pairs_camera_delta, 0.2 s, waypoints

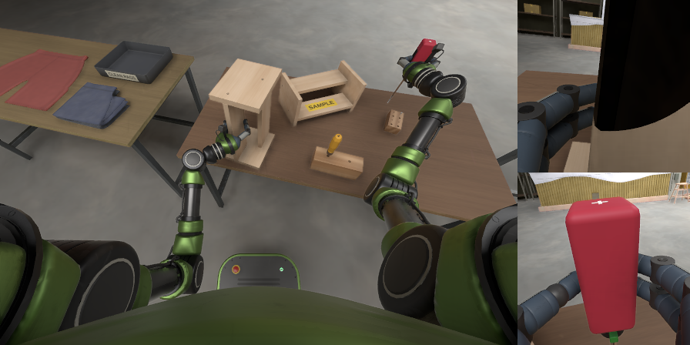R 581 -413 690, 43 -70 57, 90 36 -24, 35, tips 0 -24 143, 12 28 147, -12 28 147. L -71 -199 725, 35 -82 46, 94 30 -19, 11, tips 0 19 144, 12 -9 145, -12 -10 146. Base. Head 0 60. Camera 700, 0 -49 -87

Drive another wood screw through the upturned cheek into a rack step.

R: position x=-63 y=-3 z=-40 rotation rx=-0.6 ry=-4.3 rz=-7.4 grip=-16 thumb thumb_x=+0 thumb_y=+33 thumb_z=-16 index index_x=+0 index_y=-31 index_z=-12 middle middle_x=+0 middle_y=-32 middle_z=-12 | L: position x=-1 y=+1 z=+1 rotation rx=-0.1 ry=-0.4 rz=+0.2 grip=-11 thumb thumb_x=+0 thumb_y=-32 thumb_z=-16 index index_x=+0 index_y=+26 index_z=-15 middle middle_x=+0 middle_y=+27 middle_z=-15 | base forward=+0 left=+1 turn_left=+0.0 | head pan=-0.2 tilt=+0.0
